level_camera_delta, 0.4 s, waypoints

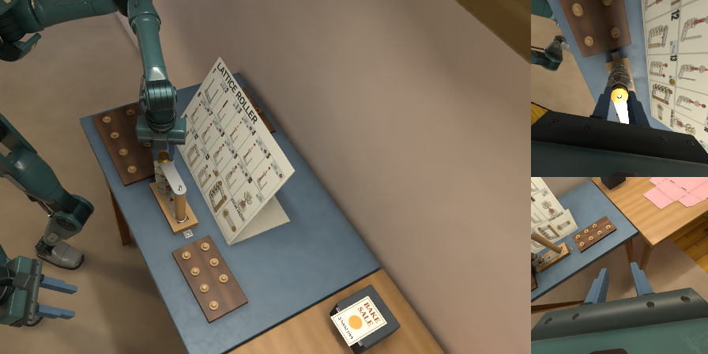R -259 914 328, 70 71 9, 13 0 -99, 39. L -130 958 734, 0 100 -1, 100 0 4, 28. Base. Camera 1131, 11 81 58, 99 -13 0

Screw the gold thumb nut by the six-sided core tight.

R500500500 L500500500500576500473 B500500500
